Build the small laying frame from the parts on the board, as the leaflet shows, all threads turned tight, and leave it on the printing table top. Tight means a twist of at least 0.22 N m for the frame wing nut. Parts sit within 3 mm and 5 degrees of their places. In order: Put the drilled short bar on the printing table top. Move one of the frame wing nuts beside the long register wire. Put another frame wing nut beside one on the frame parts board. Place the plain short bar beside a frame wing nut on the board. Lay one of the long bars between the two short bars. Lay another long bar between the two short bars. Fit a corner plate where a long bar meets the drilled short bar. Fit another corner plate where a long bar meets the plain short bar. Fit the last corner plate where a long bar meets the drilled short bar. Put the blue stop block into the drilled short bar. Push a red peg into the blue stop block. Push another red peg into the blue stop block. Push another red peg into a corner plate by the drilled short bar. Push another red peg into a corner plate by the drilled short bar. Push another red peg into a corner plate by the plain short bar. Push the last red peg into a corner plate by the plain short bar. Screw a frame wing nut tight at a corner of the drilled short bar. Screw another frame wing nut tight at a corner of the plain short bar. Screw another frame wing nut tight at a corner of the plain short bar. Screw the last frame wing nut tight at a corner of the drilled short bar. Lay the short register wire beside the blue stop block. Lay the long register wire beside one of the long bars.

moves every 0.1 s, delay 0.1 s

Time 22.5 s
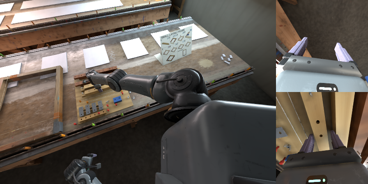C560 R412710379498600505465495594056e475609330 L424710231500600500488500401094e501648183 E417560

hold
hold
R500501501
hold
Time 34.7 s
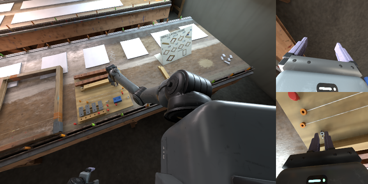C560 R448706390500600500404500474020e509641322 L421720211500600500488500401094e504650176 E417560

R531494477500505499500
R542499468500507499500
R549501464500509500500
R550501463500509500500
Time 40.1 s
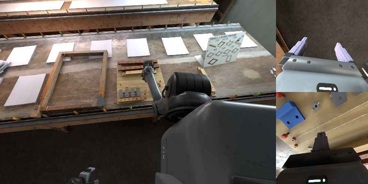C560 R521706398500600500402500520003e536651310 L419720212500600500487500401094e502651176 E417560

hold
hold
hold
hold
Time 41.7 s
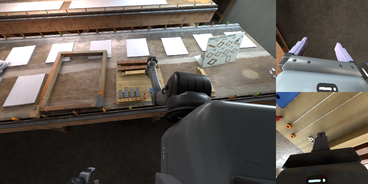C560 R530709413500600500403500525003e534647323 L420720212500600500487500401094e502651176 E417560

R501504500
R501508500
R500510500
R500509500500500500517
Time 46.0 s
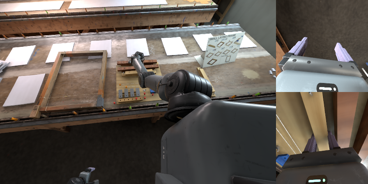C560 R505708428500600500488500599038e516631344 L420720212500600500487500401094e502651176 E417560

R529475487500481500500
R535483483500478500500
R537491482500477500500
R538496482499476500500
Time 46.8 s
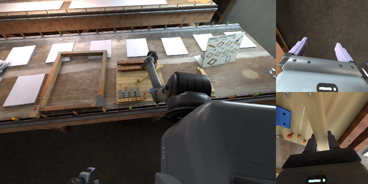C560 R534698414500600500429500570038e538646324 L420720212500600500487500401094e502651176 E417560

R537500483500477500500
R537499483500477500500
R537499483500476500500
R538499483500476499500
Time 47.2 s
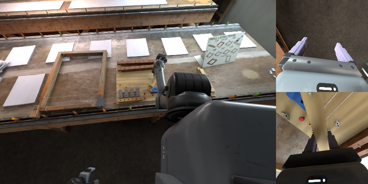C560 R551698406500600500408499540038e542649315 L420720212500600500487500401094e502651176 E417560

R537500483500476499500
R537500483500477500500
R534501484500478500500
R525507488500484500500
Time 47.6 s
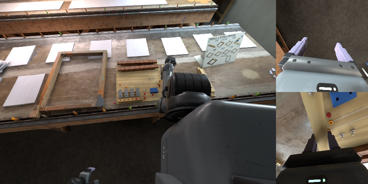C560 R567698398500600500400500504038e544651310 L420720212500600500487500401094e502651176 E417560

R515511493500491500500
R506508497499496500500
hold
hold
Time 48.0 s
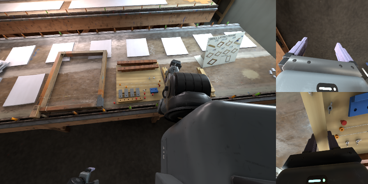C560 R573702395500600500400499491038e544651309 L420720212500600500487500401094e502651176 E417560

hold
R501508500
R501517500501500499500
R500520500
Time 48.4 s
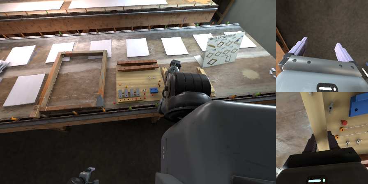C560 R573705395500600500400500491038e544651309 L420720212500600500487500401094e502651176 E417560

R500519500500500500500
R500515501
R500511501500500500516
R500505500
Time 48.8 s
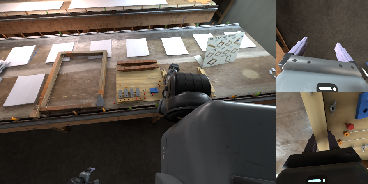C560 R573713395500600500400500491038e543651310 L420720212500600500487500401094e502651176 E417560

hold
hold
hold
hold
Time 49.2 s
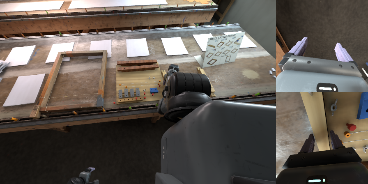C560 R573714395500600500400500491054e543651309 L420720212500600500487500401094e502651176 E417560

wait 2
R500487500
R499475501500500500504
R495471504500503500500
R489475507501507500500
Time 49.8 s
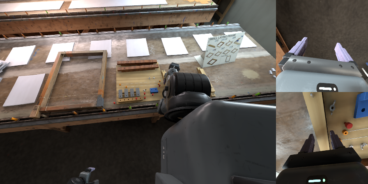C560 R572705395500600500400500493054e544651309 L420720212500600500487500401094e502651176 E417560

R477485516501515501500
R464495525501523501500
R454498532502528501500
R449498535503531501500
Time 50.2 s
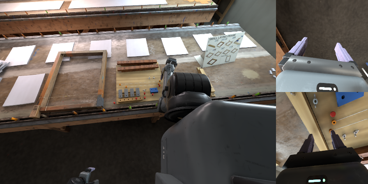C560 R558701406500600503403499525058e542649316 L420720212500600500487500401094e502651176 E417560

R447499536503533502500
R448499536502533502500
R448498537502533502500
R448498537503533503500
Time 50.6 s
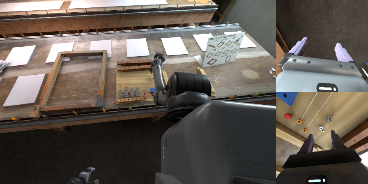C560 R538701420500600506423496564058e534643330 L420720212500600500487500401094e502651176 E417560

R447498536503533503500
R448498535503532503500
R452498534503530503500
R457499530502527503500
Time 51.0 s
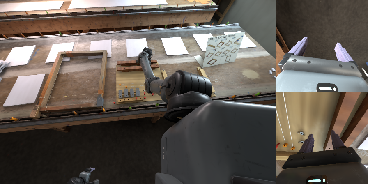C560 R515700436500600510463491593058e518629347 L420720212500600500487500401094e502651176 E417560

R468499522502520503500
R479499514501513502500
R490501506501506501500
hold
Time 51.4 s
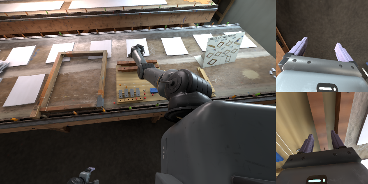C560 R503699445500599512490488599058e513617356 L420720212500600500487500401094e502651176 E417560

hold
hold
R500510499
R499520498499500501500
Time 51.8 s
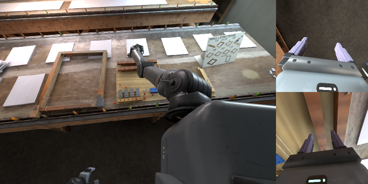C560 R502700445499599513491487599058e513617356 L420720212500600500487500401094e502651176 E417560

R500522498e508492509
R500518501e509490510
R500514501e508490509
R500510500500500500467
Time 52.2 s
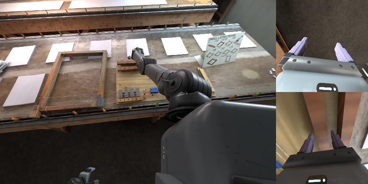C560 R502709445499599512491488599058e516612361 L420720212500600500487500401094e502651176 E417560

R500506500
hold
hold
hold
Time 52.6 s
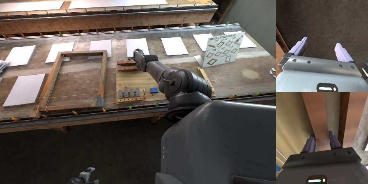C560 R502711444499599511491489599039e518611362 L420720212500600500487500401094e502651176 E417560

hold
hold
hold
R500488501e493519485
R500475501e490529477
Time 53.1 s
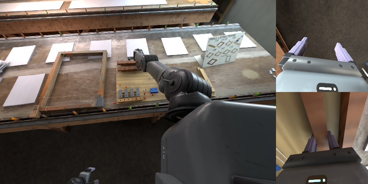C560 R502710444499599511490489599038e516614360 L420720212500600500487500401094e502651176 E417560

R502466501
R507461504
R518471508500499500500
R531487511
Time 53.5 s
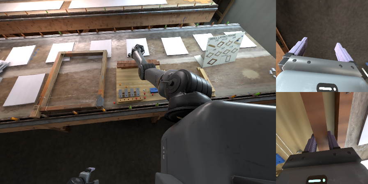C560 R505696445498599512490488599038e516621354 L420720212500600500487500401094e502651176 E417560

R545496512499499499500
R553497512499499499500
R556497508499499500500
R557498501499499500500
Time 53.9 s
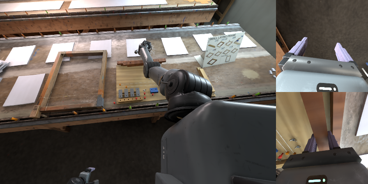C560 R525695450499600510488490599038e526619359 L420720212500600500487500401094e502651176 E417560

R557499493499499499500
R555500486498499499500
R552500477498499499500
R549499471499499499500
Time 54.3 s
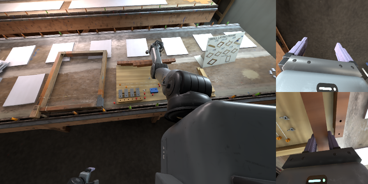C560 R552695444499600507486492599038e537626354 L420720212500600500487500401094e502651176 E417560

R543500463499499499500
R538499458498499499500
R533500454
R529500451499499500500
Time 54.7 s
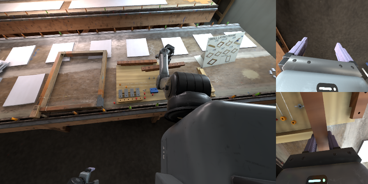C560 R568694428499600506484494599038e545639338 L420720212500600500487500401094e502651176 E417560

R524500448498499500500
R522500447
R519500447498499500500
R517500448
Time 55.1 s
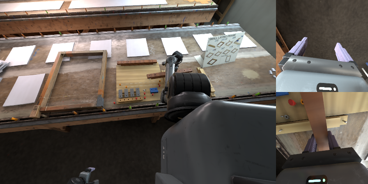C560 R579694405500600505483495598038e550648318 L420720212500600500487500401094e502651176 E417560

R512501457
R508503467499500500500
R503509482
R500514494
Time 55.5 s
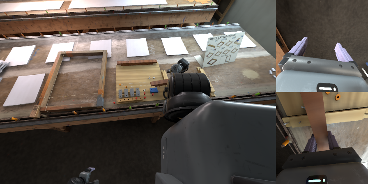C560 R584696387500600503482497598038e550651306 L420720212500600500487500401094e502651176 E417560

R499510500
hold
R500499500
hold
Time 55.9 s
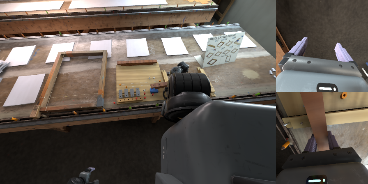C560 R584699387499600503482497598038e549651306 L420720212500600500487500401094e502651176 E417560

B500500499
B500499489
B501497473
B502498460
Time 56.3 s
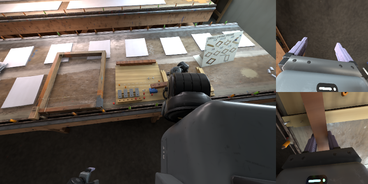C560 R588699386500600503485497599038e551651306 L419720215500600500484500401094e500651178 E417560

B502499460
B501500472
R499500499
hold
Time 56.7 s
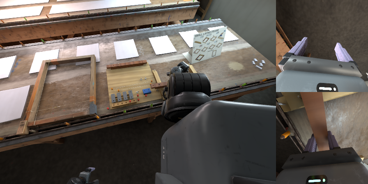C561 R585699386499600503482497598038e550651304 L422720210500600500488500401094e504651175 E417560

hold
hold
hold
hold
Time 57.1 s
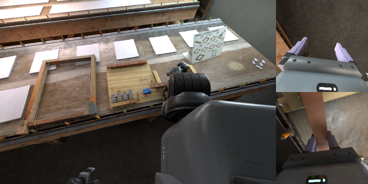C560 R583698389499600503480497598038e550649308 L423719212500600500489500401094e505649177 E417560

hold
R502489499
R507481496
R520484487499499500500
R533491478
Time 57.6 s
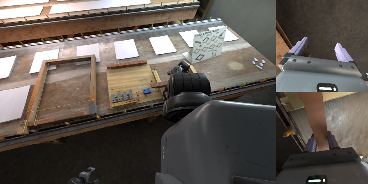C560 R586693388499600503480497598038e553649306 L422719212500600500489500401094e505649177 E417560

R542495473499499500500
R545499471498499499500
R541506474498499499500
R532513479
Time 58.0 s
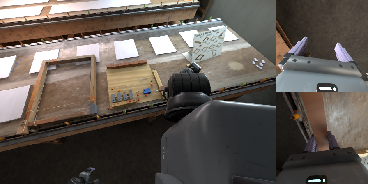C560 R604692376500600501478499598038e556649303 L423719212500600500489500401094e505649177 E417560

R518518488
R506519496
R500512500
R499504501500499500500
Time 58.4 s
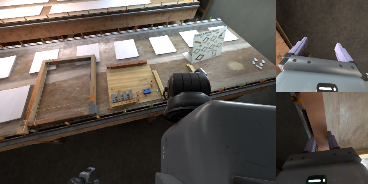C561 R612702368500600500479500598038e554651301 L422720210500600500488500401094e504651175 E417560

R501499501
hold
hold
hold
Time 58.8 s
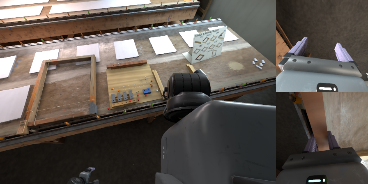C561 R612702368500600500478500598038e554651301 L422720210500600500488500401094e504651175 E417560

hold
R500498501
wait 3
R501500500
R501502499
R501504499
R501505499
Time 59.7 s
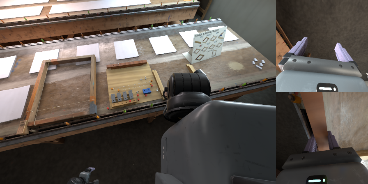C561 R612703368500600500478500598038e554651301 L422720210500600500488500401094e504651175 E417560

R500504500
R500504501
R500504501
R500504501
